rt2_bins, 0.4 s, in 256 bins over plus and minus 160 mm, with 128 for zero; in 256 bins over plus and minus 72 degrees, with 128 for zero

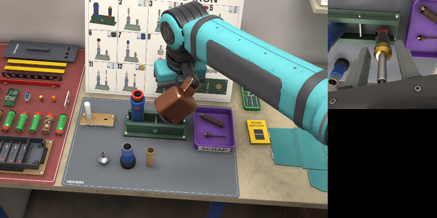R 732 -43 125, 0 0 -100, -40 -92 -1, 37. Camera 291 373 814, 49 -42 -77, -60 -80 5

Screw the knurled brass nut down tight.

0 128 128 128 128 128 129 168
